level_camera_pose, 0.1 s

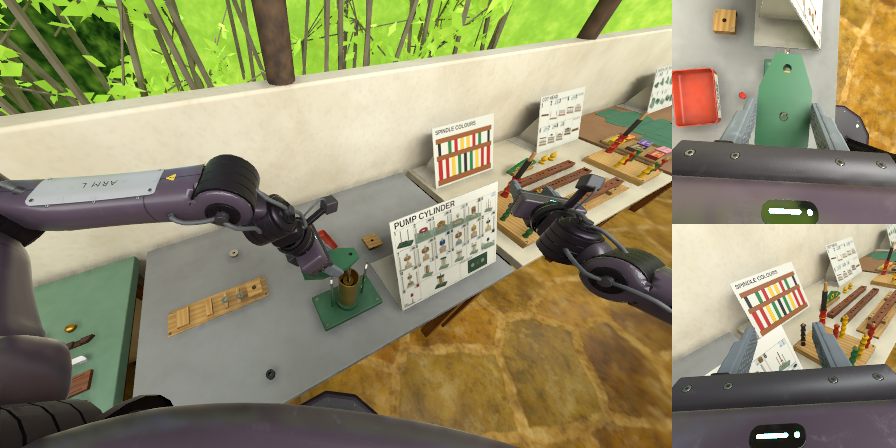R 479 351 436, 34 18 93, 94 0 -34, 61. L -11 436 284, 46 87 21, 41 0 -91, 58. Base. Camera 707, 0 74 67, 100 0 0
R620588359534518593594500466061 L497609321546587521541500409058 B500500500

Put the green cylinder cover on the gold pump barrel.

L504610315545587521542500409047
